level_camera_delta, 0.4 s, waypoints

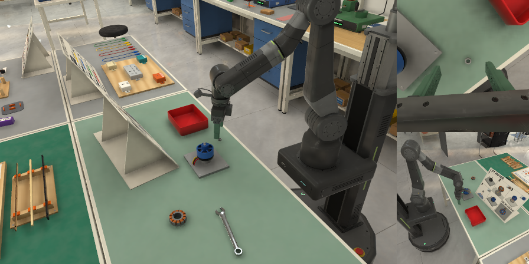R 33 690 1017, -7 100 2, 23 0 97, 76. Camera 749, -4 56 82, 100 7 0

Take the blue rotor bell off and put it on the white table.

R455437400503472529500
